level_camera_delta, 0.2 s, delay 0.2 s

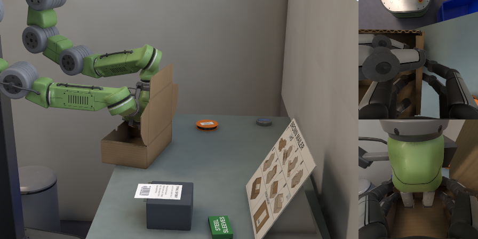R -104 652 1753, 29 51 81, 94 0 -33, 88, tips 18 -52 146, 18 52 147, -18 51 147, -18 -52 146. L -98 704 1769, 0 100 0, 33 0 94, 7, tips 18 13 144, 18 -11 144, -18 -10 144, -18 12 144. Base. Camera 1519, 0 35 94, 100 0 0

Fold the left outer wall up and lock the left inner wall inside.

R500512499500500500501t500500500i500501500m500500500r500500500 L500501500500500500497t500499500i500502500m500501500r500496499 B500500500
